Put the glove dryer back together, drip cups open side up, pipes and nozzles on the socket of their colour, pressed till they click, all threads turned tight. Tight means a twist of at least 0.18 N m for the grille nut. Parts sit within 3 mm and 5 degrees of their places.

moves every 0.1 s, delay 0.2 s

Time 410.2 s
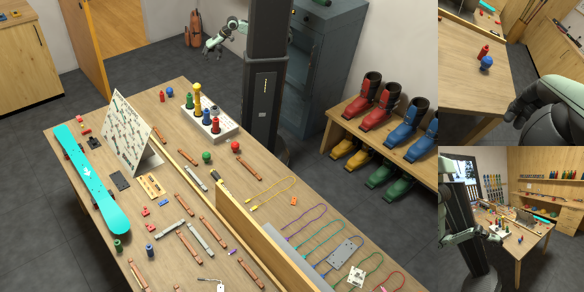C545 R487825772500600500400500491046t520523648i531589650m508589650r487548580e601789779

hold
hold
B501500501
B503500503
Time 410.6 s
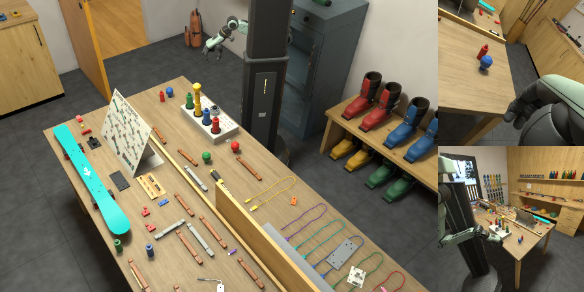C545 R488825773500600500400500491046t520523648i531589650m508589650r487548580e601789779

B507500508
B512500513
B516500519
B520501524
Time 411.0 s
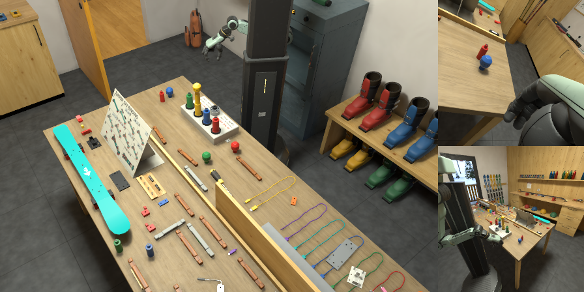C545 R487825774500600500400500490046t520523648i531589650m508589650r487548580e600789783

B523501528
B527501531
R500500500 B531502535
B535502540
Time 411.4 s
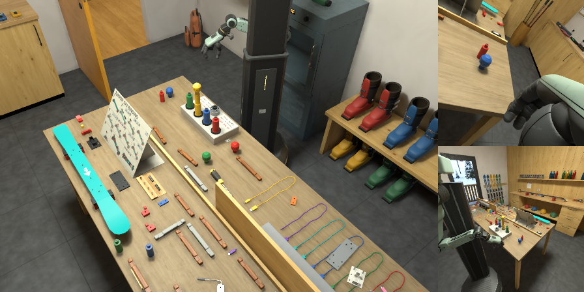C545 R485825779500600500401500484046t520523648i531589650m508589650r487548580e597789795

B538502542
B541503544
B545503546
B548503547
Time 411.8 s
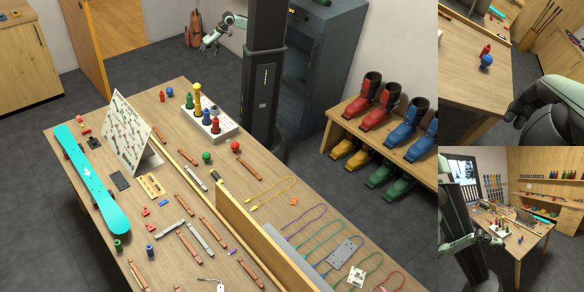C545 R482825786500600500404500473046t520523648i531589650m508589650r487548580e591789816

B550503549
B552504551
B555504553
B558504553
